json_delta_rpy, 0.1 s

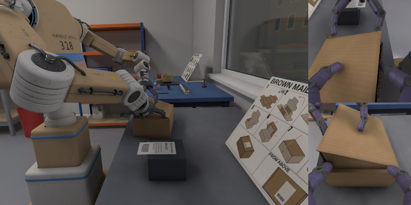R 396 -54 110, 19 83 -53, 97 -23 0, 95, tips 0 -56 146, 0 56 147. L 379 48 129, 6 -76 -64, -100 -3 -5, 62, tips 0 40 146, 0 -38 147. Base. Camera 398 -804 364, 3 97 -26, 100 -3 -3

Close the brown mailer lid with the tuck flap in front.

{"right": {"grip": 0.75}, "left": {"position": {"x": 0.8, "y": -0.6, "z": 2.2}, "grip": 0.36}}
